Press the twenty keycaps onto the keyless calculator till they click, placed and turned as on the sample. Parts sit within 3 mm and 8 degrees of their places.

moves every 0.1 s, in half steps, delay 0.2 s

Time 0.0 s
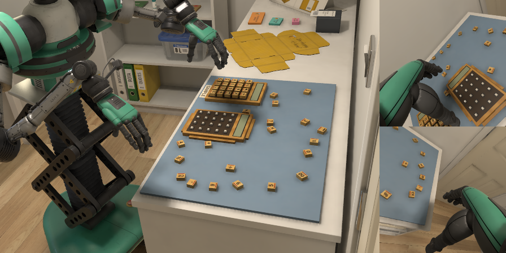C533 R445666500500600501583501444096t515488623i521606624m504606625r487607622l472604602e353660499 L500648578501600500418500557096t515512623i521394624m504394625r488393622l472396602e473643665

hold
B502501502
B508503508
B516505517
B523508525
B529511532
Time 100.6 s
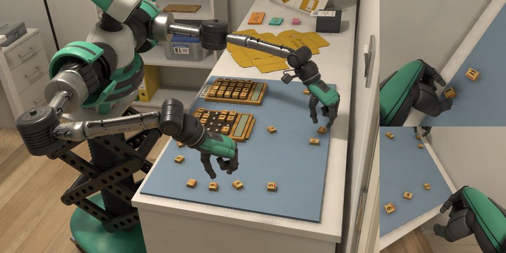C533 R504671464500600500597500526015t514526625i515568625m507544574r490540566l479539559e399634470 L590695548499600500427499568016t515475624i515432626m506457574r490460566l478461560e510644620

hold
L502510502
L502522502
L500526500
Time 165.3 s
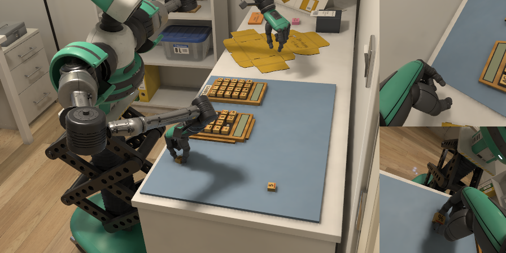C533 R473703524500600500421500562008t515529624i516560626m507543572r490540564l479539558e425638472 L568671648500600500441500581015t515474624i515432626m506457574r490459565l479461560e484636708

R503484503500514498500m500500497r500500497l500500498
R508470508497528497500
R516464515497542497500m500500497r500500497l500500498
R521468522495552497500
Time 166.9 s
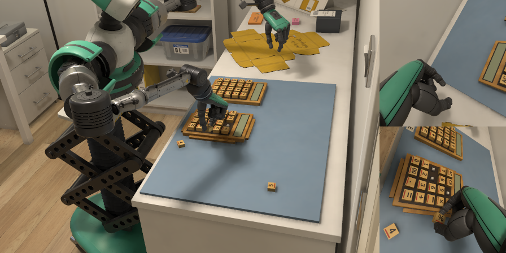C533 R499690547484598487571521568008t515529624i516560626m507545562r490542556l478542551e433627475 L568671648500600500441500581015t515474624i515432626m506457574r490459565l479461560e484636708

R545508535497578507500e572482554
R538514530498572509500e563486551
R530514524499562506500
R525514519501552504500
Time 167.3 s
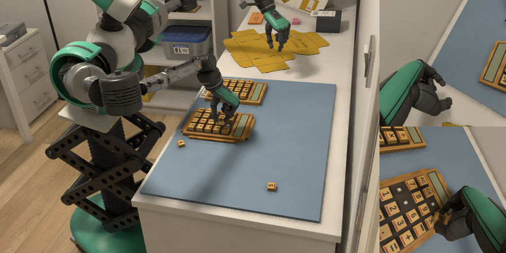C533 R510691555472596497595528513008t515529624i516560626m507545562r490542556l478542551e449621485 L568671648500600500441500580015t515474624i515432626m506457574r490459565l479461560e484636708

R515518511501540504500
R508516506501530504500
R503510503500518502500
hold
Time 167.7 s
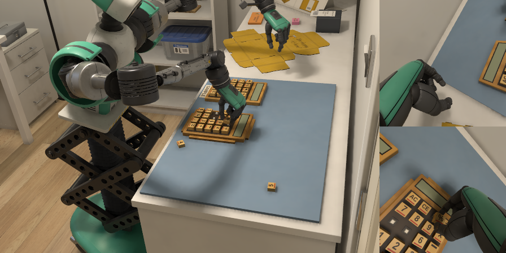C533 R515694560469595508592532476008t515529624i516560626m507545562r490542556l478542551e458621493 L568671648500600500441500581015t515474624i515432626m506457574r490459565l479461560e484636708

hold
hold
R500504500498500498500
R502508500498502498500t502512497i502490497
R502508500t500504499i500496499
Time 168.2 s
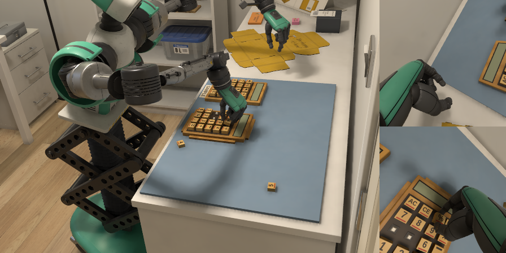C533 R515696560469594511589533469008t515529624i516560626m507545562r490542556l478542551e459622494 L568671648500600500441500581015t515474624i515432626m506457574r490459565l479461560e484636708

R500506498t500499500i500501500
Ri500501500
Rt500498500i500502500
Rt500498500i500502500
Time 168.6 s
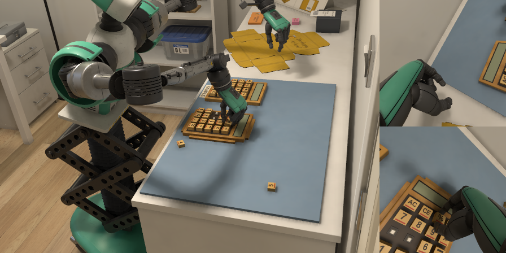C533 R516697560470595510589532468009t515529624i515561626m507545562r490542556l478542551e460622495 L568671648499600500441500581015t515474624i515432626m506457574r490459565l479461560e484636708

R500498500t500496500i499504500
R496492501500500498500t500497500i500505500m500500502r500499501l500499501
R494486501499500496500t500499500r500497503l500500503
R491482504498500492500t500501500m500499507r500498506l501498505
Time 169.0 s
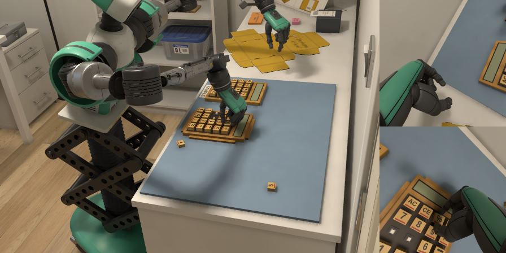C533 R516698560470595510589532468013t515526624i515564626m507545562r490542556l478542551e460622495 L568671648500600500441500581015t515474624i515432626m506457574r490459565l479461560e484636708

R489480505495498489500l500499503e491478498
R483482506495498487500m499500506r500500503l501498505
R475488508497498486500m499500502r500500502
R475494508497498488500m500500502r500500502l501499503
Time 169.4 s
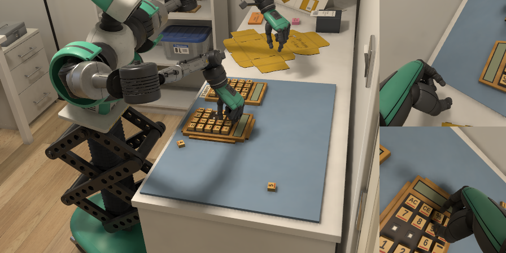C533 R514694561475596508591527468016t515525624i515568626m507544568r490540561l478540555e458620494 L568671648499600500441500581015t515474624i515432626m506457574r490459565l479461560e484636708

R481500506498500490500m500500502r500500502l500500502
R490506502r500500502
R496512501m500500502r500500502
R498516500m500500502
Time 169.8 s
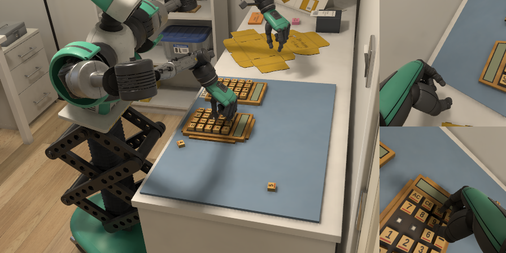C533 R510693562483598506593518469015t515526624i516568626m506544571r490540564l479539559e457618493 L568671648500600500441500581015t515474624i515432626m506457574r490459565l479461560e484636708

R498520500
R498524500
R496528501i499502500m500500501
R494528501499498504500
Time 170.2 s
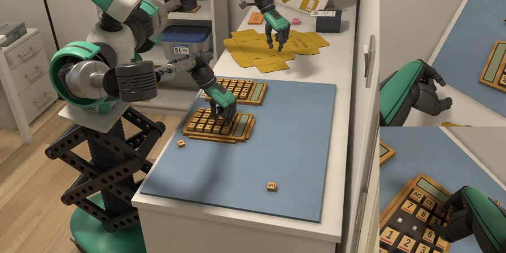C533 R510695562485599506593516468014t515526624i516566625m506544574r490540566l478539560e457619493 L568671648500600500441500581015t515474624i515432626m506457574r490459565l479461560e484636708

R492524502i499505501
R492508502i499506502
R492492502i499507502
R496480499e494484499
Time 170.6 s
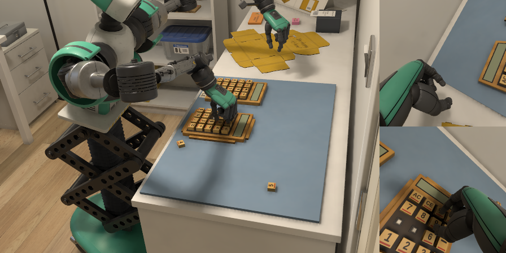C533 R511696562487599505594514468013t515526624i515564624m506544574r490540566l478539560e457619493 L568671648500600500441500581015t515474624i515432626m506457574r490459565l479461560e484636708

R502470498i500504501
R502478500i500499500
Ri501497500
hold
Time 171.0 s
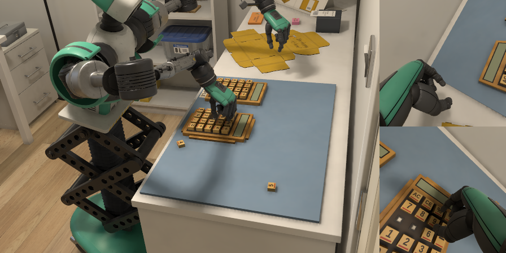C533 R510692562484599505594517469017t515526624i515571626m506544574r490540566l478539560e456617493 L568671648499600500441500581015t515474624i515432626m506457574r490459565l479461560e484636708

R502498500i500498500
R502496498500502500500t500497500i500502500
R504488489500510500500
R507478478500520498500
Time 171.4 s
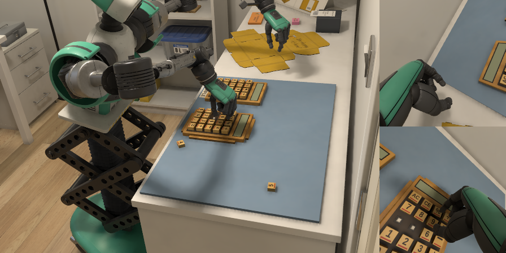C533 R510691562484599505593517469015t515526624i516568626m506544574r490540566l478539560e456617493 L568671648500600500441500581015t515474624i515432626m506457574r490459565l479461560e484636708

R515474458499530496500
R521478438497538497500
R528482416497546497500
R533486402497552495500e478496483
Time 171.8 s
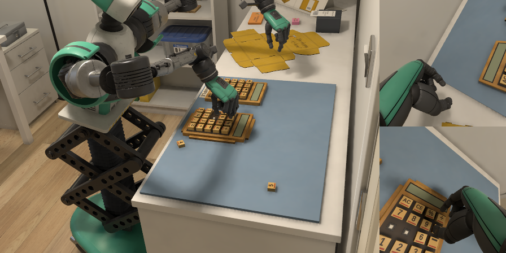C533 R512687557486599507589516457019t515523624i516570626m506544574r490540566l478539560e454615492 L568671648500600500441500581015t515474624i515432626m506457574r490459565l479461560e484636708

R538492389495556495500e483496487
R541494382493560495500e490502490
R544498377493562497500e497506495
R544506375493564497500e506508501
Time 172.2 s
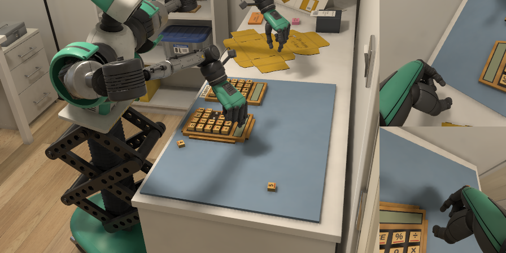C533 R519684538492599509568512428019t515523624i516570626m506544574r490540566l478539560e450615488 L568671648499600500441500581015t515474624i515432626m506457574r490459565l479461560e484637708

R544512377493564497500
R543516382491560498500
R539522393491556498500
R536526404492552500500
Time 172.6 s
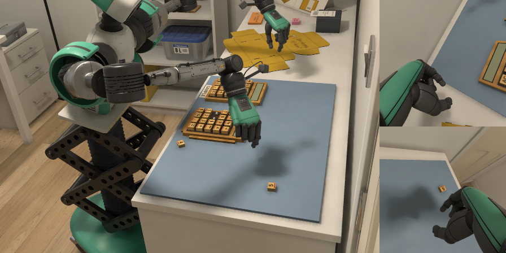C533 R529685512498600507529507405019t515523624i516570626m506544574r490540566l478539560e451617488 L568671648500600500441500581015t515474624i515432626m506457574r490459565l479461560e484636708

R529532422494546499500e537526528
R523536437494538499500
R517538459496528499500
R509540475496520501500
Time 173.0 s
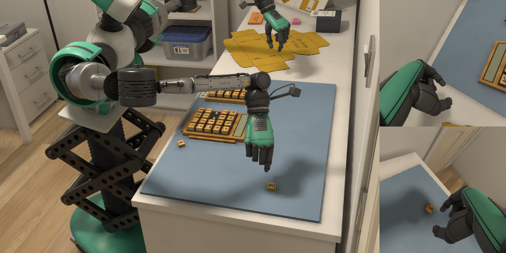C533 R536690491500600503491503400019t515523624i516570626m506544574r490540566l478539560e458623492 L568671648500600500441500580015t515474624i515432626m506457574r490459565l479461560e484636708

R504524489498512500500
R502508498
hold
hold
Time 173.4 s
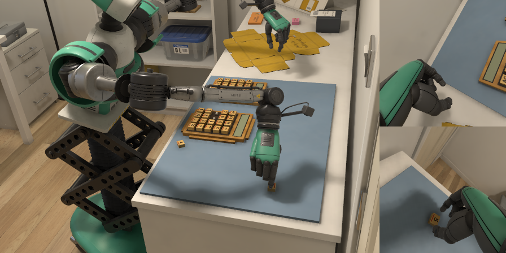C533 R538698484499600500475500403019t515523624i516570626m506544574r490540566l478539560e463628497 L568671648499600500441500581015t515474624i515432626m506457574r490459565l479461560e484636708

R500512500
R500524500500500498500
R500526500
R498520500t500503500i500496500
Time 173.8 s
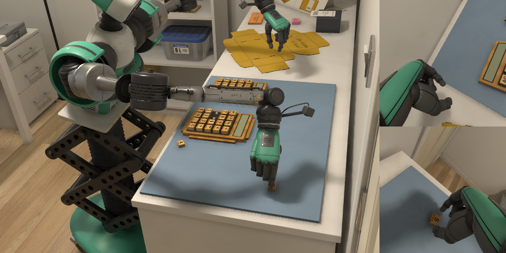C533 R539698485500600500475500403019t515523624i516570626m506544574r490540566l478539560e463629497 L568671648500600500441500581015t515474624i515432626m506457574r490459565l479461560e484636708

R500510500t500506500i500494500
R500504500i500494500
Rt500505500i500494500
Rt500499500i500497499
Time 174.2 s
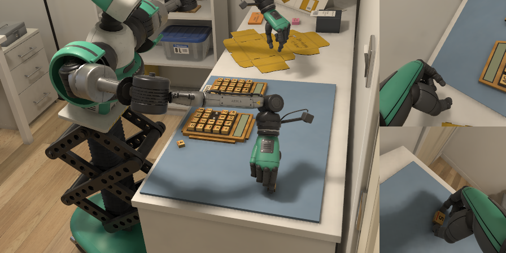C533 R539703485500600500475500403016t515525624i516567626m506544574r490540566l478539560e463631497 L568671648500600500441500581015t515474624i515432626m506457574r490459565l479461560e484636708

Rt500505499i500493498m500500499l501500499
Rt501511497i502488496m500500497r500500497l501500497
Rt501516496i502486496
Rm500500497r500500497
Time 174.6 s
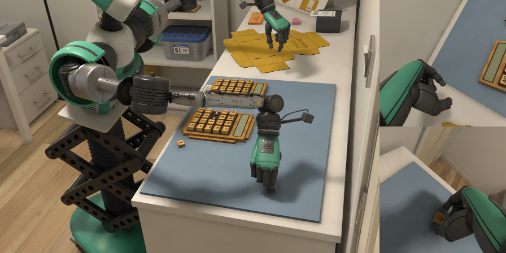C533 R539703484500600500475500403012t515527625i515564625m506544574r490540566l478539560e463631497 L568671648500600500441500581015t515474624i515432626m506457574r490459565l479461560e484636708

Rm500500497r500500497l501500498
R498496502500496500500m500500497l501501498
R495486507500486500500m500500497r500500497l501500498
R493472514502474500500m500500497r500500497l500500498
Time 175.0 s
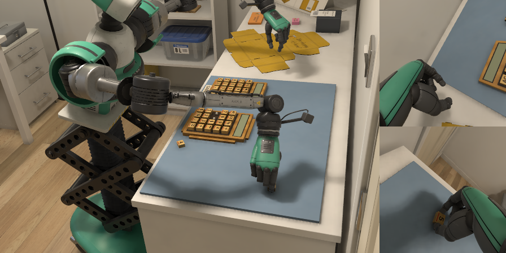C533 R539703485500600500475500403010t515528624i515563625m507544571r490540562l479539556e463631497 L568671648500600500441500581015t515474624i515432626m506457574r490459565l479461560e484636708

R488466527504460499500e464460469
R483468541506450499500m500500497r500501497l500500498
R476472557506440501500
R474474567506432501500m500500497l500501498
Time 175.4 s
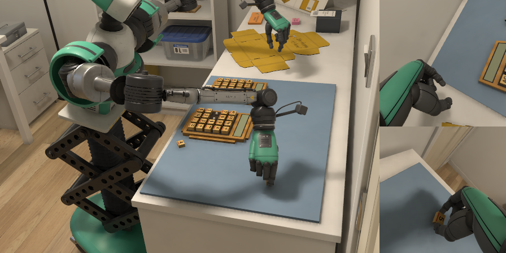C533 R537698488501600501493501400010t515528624i515563625m507544567r490540559l479540554e459626493 L568671648499600500441500581015t515474624i515432626m506457574r490459565l479461560e484636708

R471478578507424503500
R466480588507418505500m500501498r500501499e452486470
R462484597507412505500e455484475
R459488601508408506500r499502499l500501499e460490478
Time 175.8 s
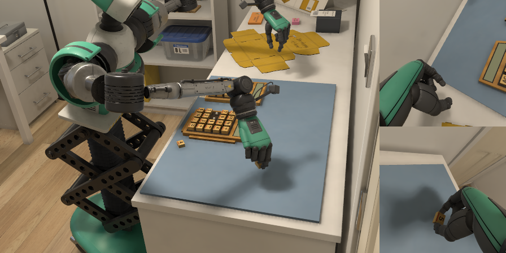C533 R532693502498600506540506408010t515528624i515563625m507544564r490540557l479540552e448621485 L568671648499600500441500581015t515474624i515432626m506457574r490459565l479461560e484636708

R459492608506404509500e472498484
R459494610504402509500e486500491
R460496612502402510500e500498500
R458498614502402510500e514504507
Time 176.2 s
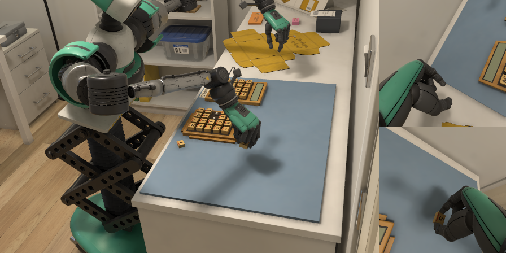C533 R523691523489599506587512453011t515528624i515563625m507545563r490542556l478541551e441619480 L568671648499600500441500581015t515474624i515432626m506457574r490459565l479461560e484636708

R458500612500404510500e526502515
R461504607498406511500e538502522
R463508601498412509500e545504529
R465510592496418509500
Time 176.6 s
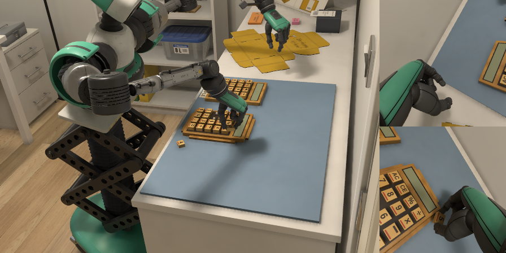C533 R514690545481598495596519520011t515528624i515563625m507545563r490542556l478541551e443619482 L568671648500600500441500581015t515474624i515432626m506457574r490459565l479461560e484636708

R469510581495426507500
R473512570495434507500
R478516556497442505500
R483516545497452503500e533512529
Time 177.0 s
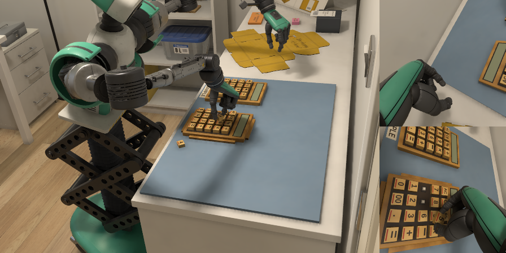C533 R507692564483597480567526570011t515528624i515563625m507545563r490542556l478541551e452620488 L568671648500600500441500581015t515474624i515432626m506457574r490459565l479461560e484636708

R488516529498462502500e523510521
R492514518498472500500
R495510507500484500500
hold
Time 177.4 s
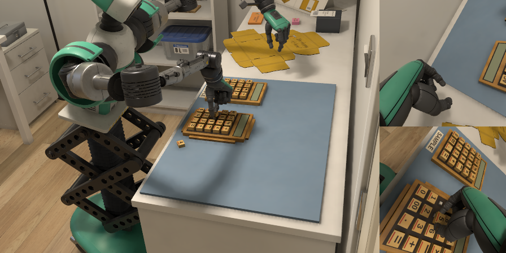C533 R504695573489596472537530588011t515528624i515563625m507545563r490542556l478541551e459623494 L568671648500600500441500581015t515474624i515432626m506457574r490459565l479461560e484636708

hold
hold
R500502502498504502500
R503506503497508505500t501511497i501490497
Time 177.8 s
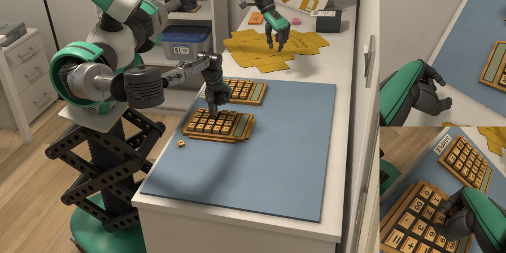C533 R503696574491596472530530591011t515528624i515563625m507545563r490542556l478541551e460624495 L568671648500600500441500581015t515474624i515432626m506457574r490459565l479461560e484636708

R502506502t500504499i500496499
Rt500499500i500501500
R500502500t500499500i500501500
Rt500498500i500502500
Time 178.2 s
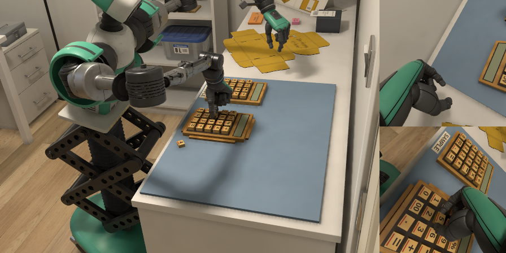C533 R503697575488595471533532589011t515528624i515563625m507545563r490542556l478541551e461624496 L568671648500600500441500581015t515474624i515432626m506457574r490459565l479461560e484636708

Rt500498500i500502500
R500498500t500496500i500504500
R500492498502500500500t500497500i500504500m500500502r500499502l500499501
R499484494504500499500t500499500m500499504r500499504l500500502
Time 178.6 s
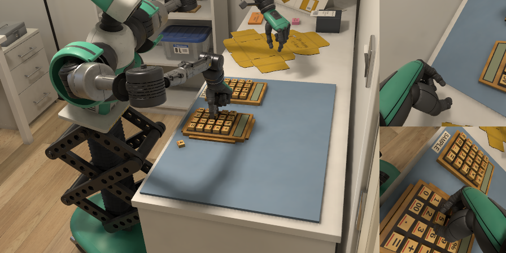C533 R503698575488595471533531589015t515526624i515566626m507545563r490542556l478541551e462625496 L568671648500600500441500581015t515474624i515432626m506457574r490459565l479461560e484636708

R496480493505498497500m500500506l500499503
R495480489509498496500m500500506r500499507l501498506
R492484481513498495500m499500506r500499505l501499504
R489490472513498495500m499500502r500499505l500500503
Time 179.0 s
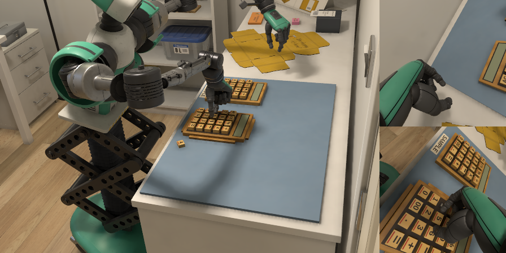C533 R503695574489596473533529590019t515523624i515570626m507544567r490541559l478541553e460624494 L568671648500600500441500581015t515474624i515432626m506457574r490459565l479461560e484636708

R490496474511498493500m500500502r500500502l500500502
R493500479507498496500m500500502r500500502
R497506488504500499500m500500502
R500510498l501500501e498500498
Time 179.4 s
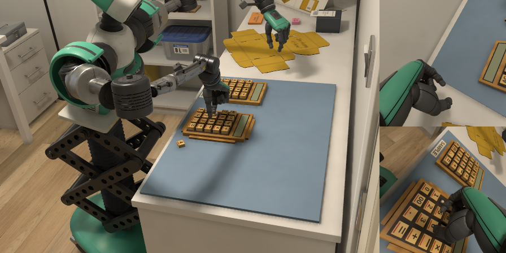C533 R502693570494598482532519593019t515524624i515570626m506544571r490540565l478540557e453627487 L568671648500600500441500581015t515474624i515432626m506457574r490459565l479461560e484636708

R500516500m500499501l501500501e503496503
R500518500e502502502
R498524498
R499526496m500500501
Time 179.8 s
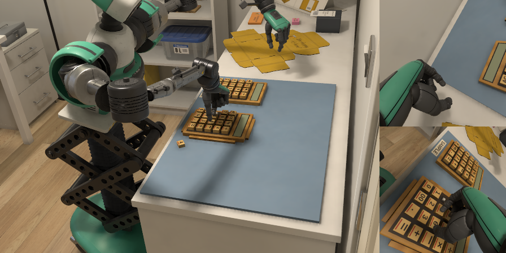C533 R502694569494598484532517593018t515524624i515569625m506544573r490540566l479539559e451627486 L568671648500600500441500581015t515474624i515432626m506457574r490459565l479461560e484636708

R497526495
R496522493i499505501
R496508491i499507502
R496492493i499508502
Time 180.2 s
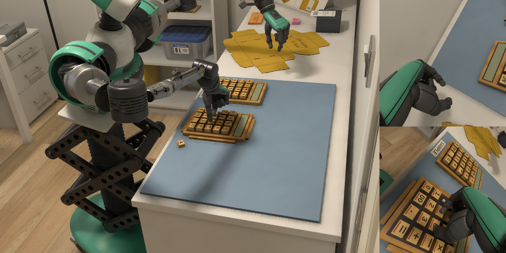C533 R502695569496599485533515593016t515524624i516565624m506543574r490540566l479539559e451628486 L568671648500600500441500580015t515474624i515432626m506457574r490459565l479461560e484636708

R500480498i499507502
R501470504
R501476504i500498500
hold
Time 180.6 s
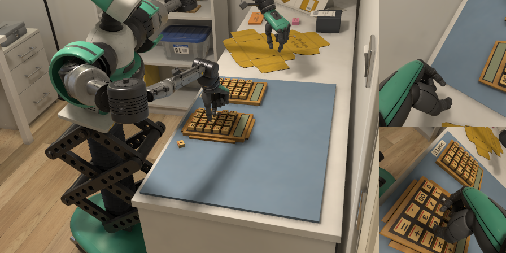C533 R502694568494599484532517593019t515524624i515572626m506543574r490540566l479539559e451627485 L568671648499600500441500581015t515474624i515432626m506457574r490459565l479461560e484636708

hold
Ri500498499
R495496497500496500500t500499500i500500499
R480478486504486499500
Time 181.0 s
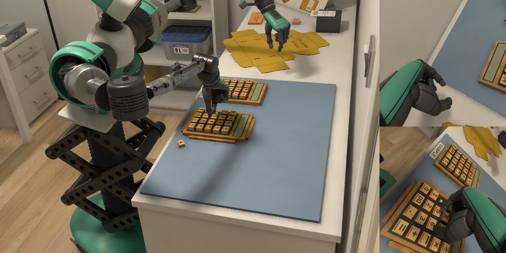C533 R502691569494598483532518593018t515524624i515571626m506543574r490540566l479539559e451626486 L568671648500600500441500581015t515474624i515432626m506457574r490459565l479461560e484636708

R462462468508472498500
R438466442512458497500e425514451
R415484423514446499500e406526447
R407510414515442501500e396536450
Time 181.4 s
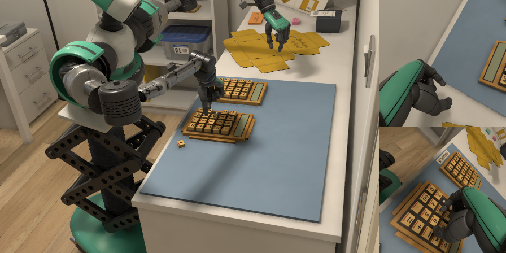C533 R497685565498599486519514597019t514523624i515571625m506543574r490540566l479539559e446627482 L568671648499600500441500581015t515474624i515432626m506457574r490459565l479461560e484636708

R409534416513442503500e406538464
R430560436511452504500
R454570459509464504500
R477552479
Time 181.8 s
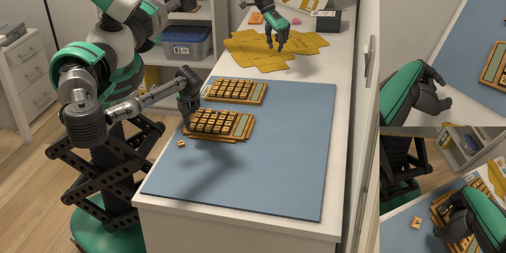C533 R478689548501600497480503598019t514523624i515571625m506543574r490540566l479539559e426633472 L568671648500600500441500581015t515474624i515432626m506457574r490459565l479461560e484636708

R494518491500494502500
hold
hold
R498512502
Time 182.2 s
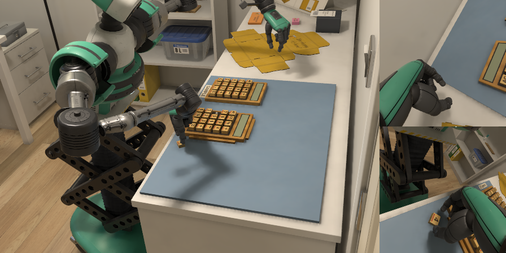C533 R474697544500600500468500595019t514523624i515571625m506543574r490540566l479539559e421638471 L568671648499600500441500581015t515474624i515432626m506457574r490459565l479461560e484636708

R498526502
R498528500
R498520500t500503500i500498500
R498512500t500505500i500496500
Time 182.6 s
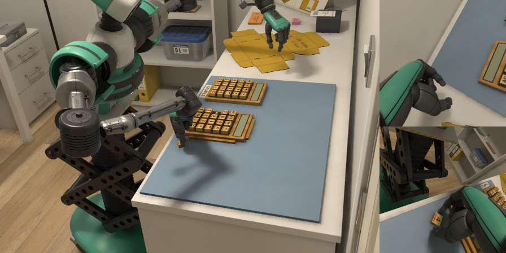C533 R474701545500600500468500595019t514523624i515571625m506543574r490540566l479539559e421639471 L568671648500600500441500581015t515474624i515432626m506457574r490459565l479461560e484636708

hold
Rt500505500i500496500
Rt500504500i500496500
Rt500504500i500496500
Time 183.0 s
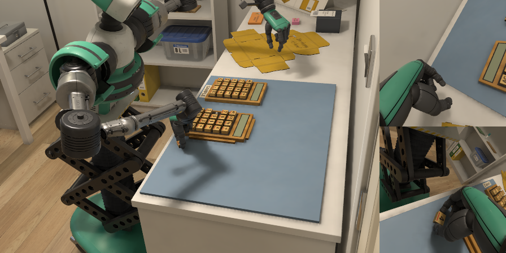C533 R474703545500600500468500595013t515527624i515568625m506543574r490540566l479539559e422640471 L568671648500600500441500581015t515474624i515432626m506457574r490459565l479461560e484636708

Rt500501500i500499500
Rt501507498i501494498m500500498r500500499l500500499
Rt502512496i502488496m500500497r500500497l500500497
Rt502514496i502487496m500500497
Ri502487497m500500497r500500497l501501497
Rt501513496m500500497r500500497l501501498
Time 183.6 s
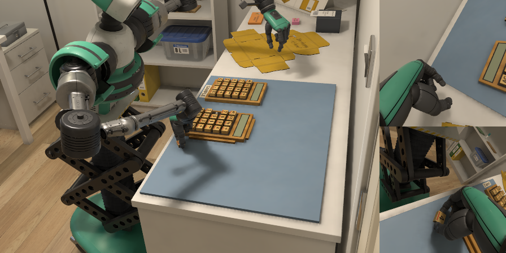C533 R474703545500600500468500595009t515530624i515566625m506544573r490540565l479539558e422640471 L568671648500600500441500581015t515474624i515432626m506457574r490459565l479461560e484636708

R502496502m500500497l501501498
R509474512496506499500m500500497r500500497l500500498
R520452526491514498500
R535448547489524496500m500500497r500501497l500500498e546470512
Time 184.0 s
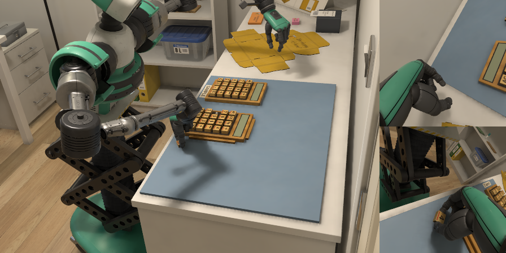C533 R474703545500600500468500595009t515531624i516566625m506544569r490540561l479540555e422640471 L568671648500600500441500581015t515474624i515432626m506457574r490459565l479461560e484636708

R551456564487530497500e571464523
R565468580485536497500m500500497r500501498l500501498e595462540
R574476590483540498500e606464554
R577490595482542500500m500501498r500501498e612462571
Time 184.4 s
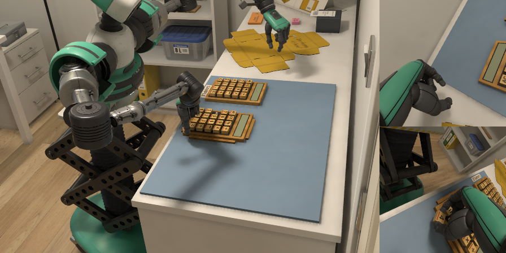C533 R481693553501600492483508598009t515531624i516566625m507544566r490541558l479540553e431634474 L568671648500600500441500581015t515474624i515432626m506457574r490459565l479461560e484636708

R576500593484540500500e604462581
R568510583484536500500
R557518569486532501500
R542526548490526500500i501486496r499501499l500501500
